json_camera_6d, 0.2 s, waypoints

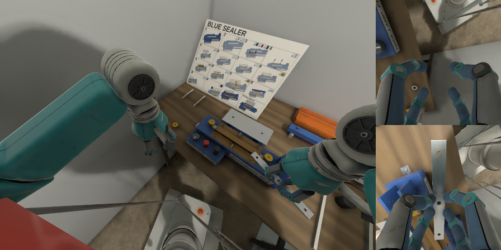R 228 134 307, 1 58 82, -97 -21 16, 20, tips 0 -14 122, 19 0 123, 0 19 123, -16 0 123. L -92 47 373, -1 58 82, -11 81 -57, 48, tips 0 31 123, 31 0 123, 0 -31 123, -31 0 123. Base. Head 20 55. Camera 455, 0 -58 -82
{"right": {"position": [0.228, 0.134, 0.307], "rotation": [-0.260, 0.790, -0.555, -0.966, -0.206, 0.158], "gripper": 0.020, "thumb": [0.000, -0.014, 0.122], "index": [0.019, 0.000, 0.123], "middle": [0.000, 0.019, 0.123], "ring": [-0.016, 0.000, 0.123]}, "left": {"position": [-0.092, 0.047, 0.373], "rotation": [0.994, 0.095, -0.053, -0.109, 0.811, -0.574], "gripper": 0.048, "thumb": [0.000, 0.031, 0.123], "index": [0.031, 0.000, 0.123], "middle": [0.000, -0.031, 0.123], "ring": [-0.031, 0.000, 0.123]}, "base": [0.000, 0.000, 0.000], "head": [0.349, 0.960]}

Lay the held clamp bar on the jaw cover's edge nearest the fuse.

{"right": {"position": [0.178, 0.093, 0.336], "rotation": [-0.117, 0.806, -0.580, -0.993, -0.094, 0.070], "gripper": 0.005, "thumb": [0.000, -0.008, 0.119], "index": [0.006, 0.000, 0.117], "middle": [0.000, 0.006, 0.117], "ring": [-0.004, 0.000, 0.116]}, "left": {"position": [-0.090, 0.045, 0.374], "rotation": [0.994, 0.096, -0.042, -0.103, 0.814, -0.571], "gripper": 0.048, "thumb": [0.000, 0.031, 0.122], "index": [0.032, 0.000, 0.123], "middle": [0.000, -0.032, 0.123], "ring": [-0.031, 0.000, 0.123]}, "base": [0.002, 0.000, -0.004], "head": [0.342, 0.960]}
